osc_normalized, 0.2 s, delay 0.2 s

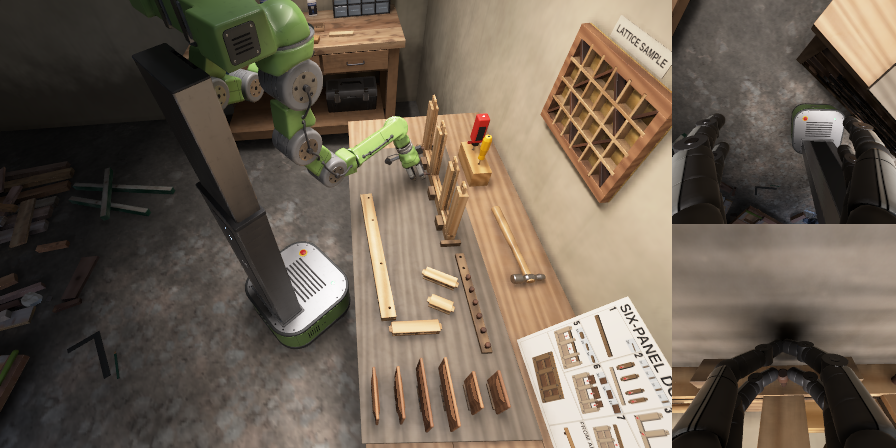R 538 -267 38, 32 -27 -91, 64 77 -1, 0, tips 19 -6 146, 18 4 146, -18 11 146, -18 -14 146. L 426 315 230, 0 0 -100, 0 -100 0, 126, tips 18 74 147, 18 -74 147, -18 -74 147, -18 74 147. Base. Camera -296 -844 989, 36 51 -78, 76 -65 -8

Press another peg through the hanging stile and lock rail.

[0.036, -0.032, -0.005, 0.000, 0.000, 0.000, 1.00, 0.000, 0.000, 0.000, 0.000, 0.000, 0.000, 0.000, 0.000, 0.000, 0.000, 0.000, 0.000, 0.000, 0.000, 0.000, 0.000, 0.000, 0.000, -1.00, 0.000, 0.000, 0.000, 0.000, 0.000, 0.000, 0.000, 0.000, 0.000, 0.000, 0.000, 0.000, 0.000, 0.000, 0.000]
